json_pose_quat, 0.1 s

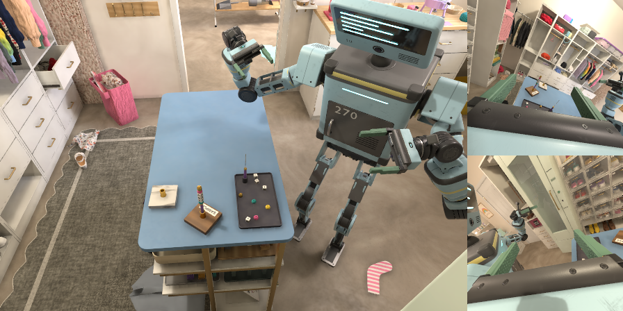R 285 -374 464, 45 87 -19, 81 -48 -32, 110. L 445 119 430, 60 -80 -7, -76 -59 27, 110. Base. Camera 1182 182 1046, -57 -42 -71, -59 81 -1
{"right": {"position": [0.285, -0.374, 0.464], "rotation": [0.418, -0.714, -0.288, -0.482], "gripper": 0.110}, "left": {"position": [0.445, 0.119, 0.430], "rotation": [0.385, 0.694, -0.233, 0.562], "gripper": 0.110}, "base": [0.000, 0.000, 0.000]}

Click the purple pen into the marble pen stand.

{"right": {"position": [0.284, -0.375, 0.464], "rotation": [0.418, -0.713, -0.288, -0.483]}, "left": {"position": [0.445, 0.118, 0.430], "rotation": [0.385, 0.694, -0.234, 0.562]}, "base": [-0.012, -0.030, 0.089]}
